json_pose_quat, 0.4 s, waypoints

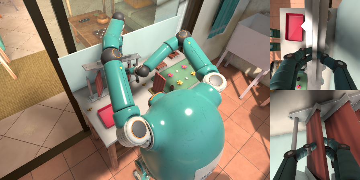R 541 -68 962, 78 -10 -62, 14 99 2, 4, tips 0 -4 139, 12 22 147, -12 14 146. L 556 37 1106, -10 20 -98, 99 8 -8, 6, tips 0 11 145, 12 -12 146, -12 -12 147. Base. Camera -167 390 1746, 52 -38 -77, -54 -84 5
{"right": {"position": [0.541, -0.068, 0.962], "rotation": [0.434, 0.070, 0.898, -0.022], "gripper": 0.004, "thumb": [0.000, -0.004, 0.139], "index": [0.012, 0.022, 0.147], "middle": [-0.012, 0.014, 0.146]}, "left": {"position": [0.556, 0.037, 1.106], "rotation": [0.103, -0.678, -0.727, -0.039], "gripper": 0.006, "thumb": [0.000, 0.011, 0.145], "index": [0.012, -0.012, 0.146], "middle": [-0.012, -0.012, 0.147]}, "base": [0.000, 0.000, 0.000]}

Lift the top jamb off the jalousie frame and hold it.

{"right": {"position": [0.544, -0.078, 0.938], "rotation": [0.421, 0.062, 0.905, -0.028], "gripper": 0.000, "thumb": [0.000, 0.019, 0.126], "index": [0.012, -0.008, 0.134], "middle": [-0.012, -0.012, 0.133]}, "left": {"position": [0.558, 0.040, 1.109], "rotation": [0.071, -0.681, -0.729, -0.010], "gripper": 0.000, "thumb": [0.000, -0.021, 0.124], "index": [0.012, 0.012, 0.133], "middle": [-0.012, 0.016, 0.132]}}
